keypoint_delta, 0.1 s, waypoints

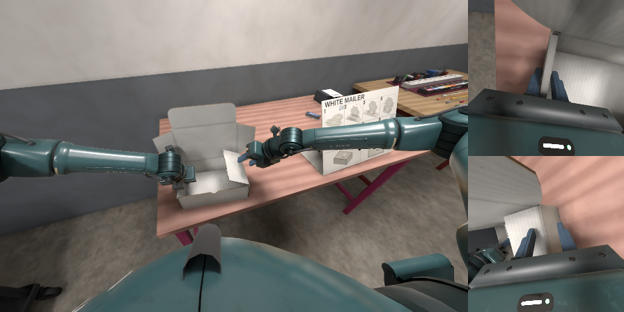R 46 434 405, -53 77 36, 85 51 15, 43. L -198 502 360, -12 91 40, 98 5 17, 20. Base. Head -8 45. Camera 529, 0 71 71, 100 0 0

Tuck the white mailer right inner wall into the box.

R478505495511510502506500502 L501508499497498505497497505 B500500500 E502499
